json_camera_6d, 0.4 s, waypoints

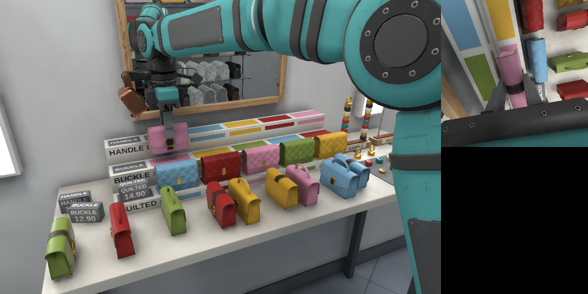R -138 -41 779, 1 92 40, 38 37 -85, 30. Base. Camera 436, -1 -92 -40
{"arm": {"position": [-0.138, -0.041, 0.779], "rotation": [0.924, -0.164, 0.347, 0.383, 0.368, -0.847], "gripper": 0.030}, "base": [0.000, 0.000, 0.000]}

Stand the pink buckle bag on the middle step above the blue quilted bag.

{"arm": {"position": [-0.137, -0.017, 0.790], "rotation": [0.927, -0.162, 0.339, 0.375, 0.361, -0.854], "gripper": 0.000}, "base": [0.000, 0.000, 0.000]}
